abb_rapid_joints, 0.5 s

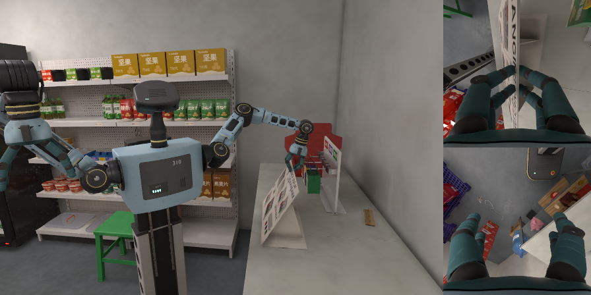R joints 19 138 11 97 -37 110 104, 302 -365 504, 0 0 -100, 0 100 0, 112, tips 19 -66 131, 19 66 131, -19 66 131, -19 -66 131. L joints 39 134 -69 85 -54 90 1, 121 643 257, -17 -19 -97, 64 72 -26, 0, tips 19 5 130, 19 -9 130, -19 -9 130, -19 5 131. Torso joints 745. Base. Camera 1008 -294 701, -83 50 -25, 52 85 -4
T_ROB_R: MoveAbsJ [19.1,137.9,10.7,97.5,-36.6,110.3,103.9], vmax, fine, tool0;
T_ROB_R: g_MoveTo 111.7;
T_ROB_R: Set_thumb [18.6,-65.9,131.1];
T_ROB_R: Set_index [18.6,65.7,131.2];
T_ROB_R: Set_middle [-18.6,65.7,131.2];
T_ROB_R: Set_ring [-18.6,-65.7,131.2];
T_ROB_L: MoveAbsJ [38.9,134.0,-69.2,85.4,-53.9,90.0,1.3], vmax, fine, tool0;
T_ROB_L: g_MoveTo 0.0;
T_ROB_L: Set_thumb [18.8,5.1,130.3];
T_ROB_L: Set_index [18.6,-9.4,130.2];
T_ROB_L: Set_middle [-18.6,-9.2,130.0];
T_ROB_L: Set_ring [-18.6,5.0,130.7];
Set_torso [745.3];
Set_base [0.0,0.0,0.0];

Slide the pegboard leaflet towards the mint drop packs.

T_ROB_R: MoveAbsJ [19.1,137.9,10.8,97.5,-36.6,110.3,103.9], vmax, fine, tool0;
T_ROB_L: MoveAbsJ [40.4,131.1,-75.3,72.0,-55.2,91.9,-10.7], vmax, fine, tool0;
T_ROB_L: g_MoveTo 0.6;
T_ROB_L: Set_thumb [19.1,-2.7,126.7];
T_ROB_L: Set_index [18.6,4.2,123.4];
T_ROB_L: Set_middle [-18.6,3.9,123.2];
T_ROB_L: Set_ring [-18.6,-10.7,122.4];
Set_base [0.0,0.1,0.0];
